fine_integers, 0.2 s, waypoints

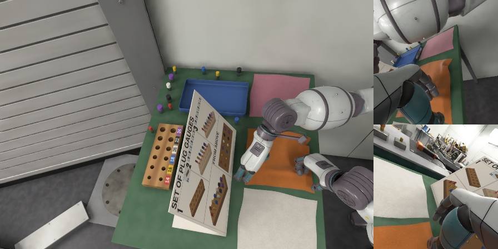R 792 -144 47, 9 1 -100, 71 70 7, 41, tips 21 27 153, 30 89 154, 6 89 154. L 595 -102 48, 7 5 -100, -30 96 3, 40, tips 21 -28 153, 30 -89 155, 6 -89 155. Base. Camera 911 193 945, 10 -53 -84, -99 3 -14
79219,-14367,4711,11899,28212,727,4134,2112,2729,15312,2981,8907,15444,595,8900,15435,59522,-10160,4751,-4572,30353,574,4030,2092,-2790,15334,2962,-8863,15484,613,-8857,15476,0,0,0

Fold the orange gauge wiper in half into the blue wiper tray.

78442,-17226,4871,11572,28468,360,4414,2122,2619,15313,2978,8972,15441,598,9065,15433,59286,-13304,5034,-3934,30513,193,4330,2102,-2685,15335,2959,-9017,15484,617,-8921,15475,3,10,3
